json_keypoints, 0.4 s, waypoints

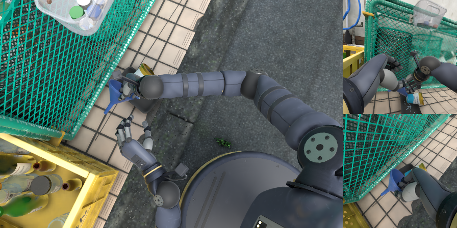R 624 -231 178, 36 56 -75, 41 -81 -41, 0, tips 16 33 125, 20 49 125, 5 47 124, -13 48 122, -28 49 109. L 497 -149 325, 40 -79 -46, -85 -14 -51, 33, tips 15 -24 124, 21 -71 126, 4 -71 125, -12 -72 122, -27 -74 109. Camera 359 -84 1058, 8 -17 -98, -91 -41 0
{"right": {"points": [580.7, -298.0, 267.7, 619.6, -222.4, 182.4, 627.9, -238.7, 174.1], "thumb": [15.6, 32.8, 124.9], "index": [20.4, 48.7, 125.0], "middle": [4.6, 47.0, 124.4], "ring": [-12.7, 48.3, 122.0], "little": [-28.0, 48.6, 109.4]}, "left": {"points": [448.3, -54.7, 380.8, 474.5, -152.8, 311.7, 519.2, -145.6, 338.4], "thumb": [15.1, -23.8, 124.1], "index": [20.9, -71.3, 125.7], "middle": [4.1, -71.3, 125.3], "ring": [-12.4, -71.9, 121.7], "little": [-27.3, -74.3, 109.1]}}

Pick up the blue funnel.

{"right": {"points": [567.8, -287.9, 276.0, 605.0, -214.6, 188.1, 617.8, -229.3, 183.5], "thumb": [14.6, 48.8, 119.9], "index": [20.4, 44.8, 124.0], "middle": [4.6, 43.6, 122.6], "ring": [-12.8, 46.5, 121.1], "little": [-27.9, 48.6, 109.4]}, "left": {"points": [446.2, -46.3, 379.4, 469.4, -133.7, 296.0, 514.0, -134.9, 327.4], "thumb": [15.0, -22.0, 124.1], "index": [20.9, -72.0, 125.3], "middle": [4.1, -71.7, 125.3], "ring": [-12.4, -71.8, 121.7], "little": [-27.1, -74.6, 109.1]}}
